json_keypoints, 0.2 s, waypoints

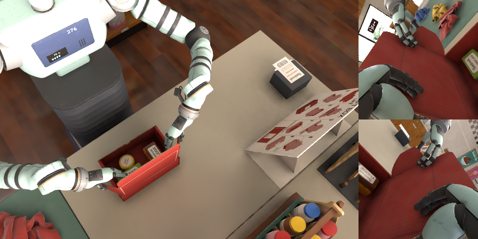R 536 -109 202, 23 14 -96, 29 94 20, 55, tips 11 7 105, 18 73 106, 4 75 105. L 540 119 200, 23 -14 -96, -26 95 -20, 44, tips 11 -13 105, 17 -68 106, 4 -72 105. Base. Camera 838 -93 1123, -35 27 -90, 59 81 1
{"right": {"points": [508.1, -125.8, 317.3, 525.0, -144.0, 194.0, 546.4, -73.9, 209.4], "thumb": [11.5, 6.9, 105.4], "index": [17.6, 73.5, 106.4], "middle": [4.2, 75.3, 105.0]}, "left": {"points": [513.0, 135.8, 315.9, 531.8, 149.2, 193.9, 548.4, 88.6, 206.6], "thumb": [10.8, -13.0, 105.1], "index": [17.4, -67.7, 106.1], "middle": [4.2, -71.9, 105.3]}, "base": [0.0, 0.0, 0.000]}

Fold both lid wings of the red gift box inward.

{"right": {"points": [498.9, -84.1, 318.9, 510.0, -110.6, 195.7, 548.6, -42.1, 210.4], "thumb": [13.2, 3.4, 104.2], "index": [17.6, 74.5, 105.4], "middle": [3.2, 77.2, 105.0]}, "left": {"points": [501.4, 94.5, 317.9, 518.2, 111.7, 196.9, 544.4, 61.8, 207.1], "thumb": [13.1, -15.2, 103.8], "index": [17.4, -63.7, 105.1], "middle": [3.2, -64.9, 105.4]}, "base": [-0.4, -0.8, 0.001]}
